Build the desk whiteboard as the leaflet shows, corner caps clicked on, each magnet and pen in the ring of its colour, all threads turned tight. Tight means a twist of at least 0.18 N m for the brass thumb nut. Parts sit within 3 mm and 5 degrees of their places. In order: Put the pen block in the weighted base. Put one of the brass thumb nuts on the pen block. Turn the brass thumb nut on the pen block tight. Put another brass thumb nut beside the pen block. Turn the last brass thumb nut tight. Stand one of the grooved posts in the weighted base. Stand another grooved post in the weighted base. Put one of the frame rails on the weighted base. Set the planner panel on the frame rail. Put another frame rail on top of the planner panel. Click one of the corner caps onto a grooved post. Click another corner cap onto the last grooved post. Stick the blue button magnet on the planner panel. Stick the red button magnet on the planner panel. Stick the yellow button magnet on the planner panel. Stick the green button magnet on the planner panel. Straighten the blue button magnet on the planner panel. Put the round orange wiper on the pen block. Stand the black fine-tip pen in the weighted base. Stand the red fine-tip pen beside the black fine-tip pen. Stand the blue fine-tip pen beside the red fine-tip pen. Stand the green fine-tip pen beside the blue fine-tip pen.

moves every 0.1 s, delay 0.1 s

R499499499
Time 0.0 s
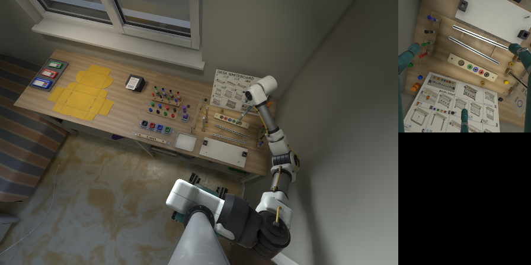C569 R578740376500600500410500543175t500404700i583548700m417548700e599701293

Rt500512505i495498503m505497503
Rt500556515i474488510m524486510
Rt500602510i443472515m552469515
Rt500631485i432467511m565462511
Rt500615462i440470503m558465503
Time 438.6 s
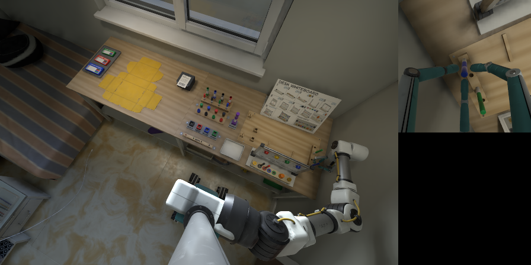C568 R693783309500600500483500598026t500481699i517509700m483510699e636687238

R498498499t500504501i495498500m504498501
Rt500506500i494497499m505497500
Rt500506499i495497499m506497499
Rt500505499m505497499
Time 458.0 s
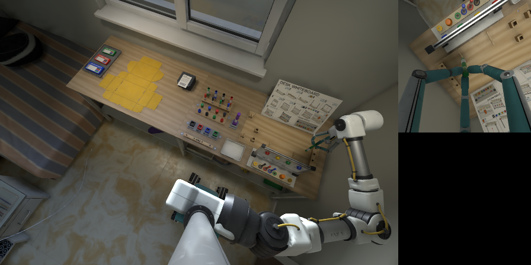C569 R657722321499600499499501600008t500491700i510506701m491506700e644668232

hold
hold
hold
hold
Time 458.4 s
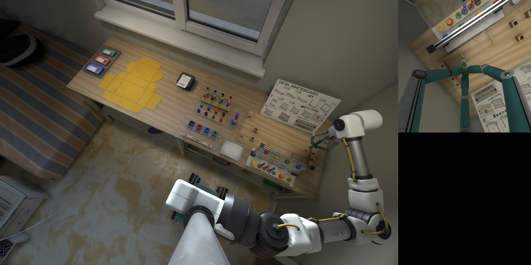C568 R654721323499600499499500600008t500491700i510506701m491506700e642668234

hold
hold
R499499499
hold
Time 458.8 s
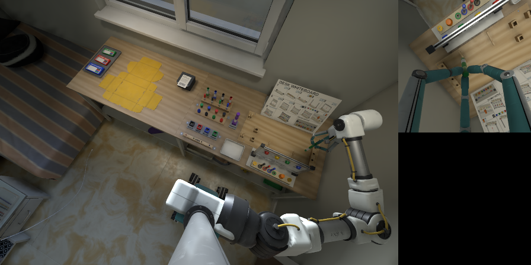C568 R655721322499600499499501600008t500491700i510506701m491506700e643668234

hold
R489497494
R479495488
R464493478500501500500
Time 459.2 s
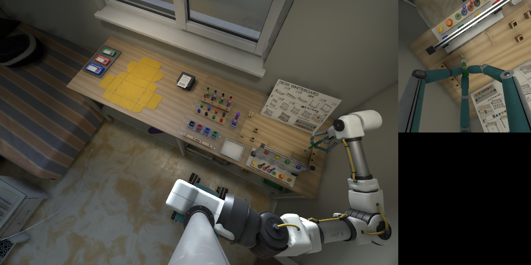C569 R652721321499600499499501600008t500491700i510506701m491506700e643668231

R453492471500502500500
R447498465500504500500
R447506463500506500500
R455518465500507501500
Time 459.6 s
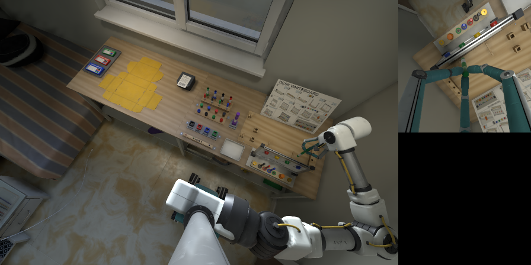C568 R639720312500600500502500600008t500491700i510506701m491506700e643666224

R465530470500509501500
R478546475500510501500
R488558479501511501500
R496567482501513500500
